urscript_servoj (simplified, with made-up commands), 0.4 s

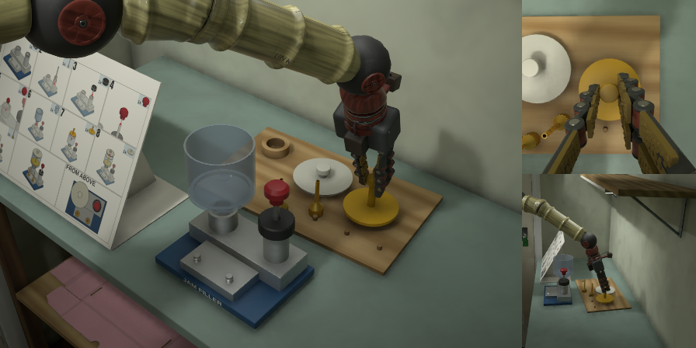R joints 6 71 19 30 13 43 143, 939 -42 97, 32 13 -94, 39 -92 1, 22. Torso joints 408. Camera 282 -686 810, 44 66 -62, 83 -55 0
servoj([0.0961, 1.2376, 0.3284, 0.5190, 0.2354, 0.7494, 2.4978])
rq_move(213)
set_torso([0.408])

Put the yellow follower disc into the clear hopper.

servoj([0.0953, 1.0486, 0.4002, 0.5799, 0.2227, 0.8143, 2.5102])
rq_move(224)
set_torso([0.410])
